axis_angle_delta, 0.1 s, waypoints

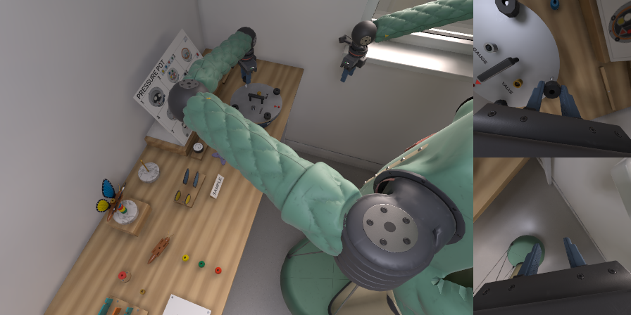R 587 -446 176, 0 1 -100, 13 -99 -1, 45. L 882 -113 149, 0 0 -100, 99 -14 0, 30. Base. Camera 126 475 1073, 42 -28 -86, -61 -79 -4

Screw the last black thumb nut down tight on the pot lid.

right position: 0.0 0.1 0.1; rotation: -0.98 0.18 0.12 0.1
left position: 0.1 0.0 -0.8; rotation: -0.13 -0.03 -0.99 0.4; gripper: 2.1
base: 0.0 0.0 0.0
